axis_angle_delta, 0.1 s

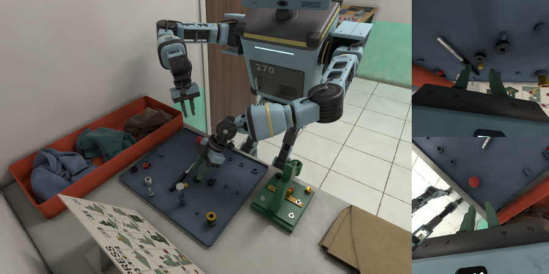R 500 -196 160, 0 12 -99, 84 -53 -6, 23. L 669 -15 60, 48 -30 -83, 51 86 -1, 40. Base. Camera 1079 383 701, -58 -50 -64, -62 78 -5

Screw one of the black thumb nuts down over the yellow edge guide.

right position: 0.0 0.0 0.0; rotation: 0.46 0.85 0.26 0.1
left position: -0.4 -0.5 -0.9; rotation: -0.63 -0.45 0.64 0.8
base: 0.0 0.0 0.0
